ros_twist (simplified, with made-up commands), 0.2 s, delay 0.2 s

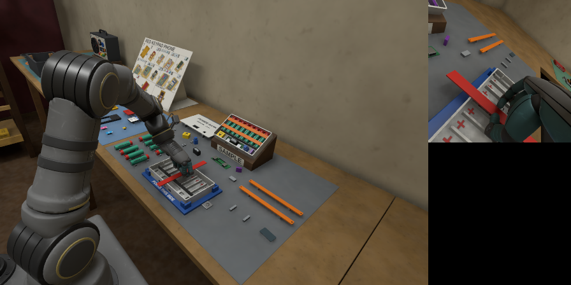R 409 122 32, 13 1 -99, 2 -100 -1, 6, tips 15 26 90, 16 50 92, 5 38 54. Base. Camera 52 -359 508, 60 61 -52, 73 -68 6

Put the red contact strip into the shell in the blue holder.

twist: {linear: {x: 0.000, y: 0.000, z: 0.000}, angular: {x: 0.00, y: 0.00, z: 0.00}}
gripper: {position: 0.010}
thumb: {thumb_x: 0.000, thumb_y: -0.012, thumb_z: -0.001}
index: {index_x: 0.000, index_y: 0.010, index_z: -0.001}
middle: {middle_x: 0.000, middle_y: 0.000, middle_z: 0.000}
cmd_vel: {linear: {x: 0.000, y: 0.000}, angular: {z: 0.00}}
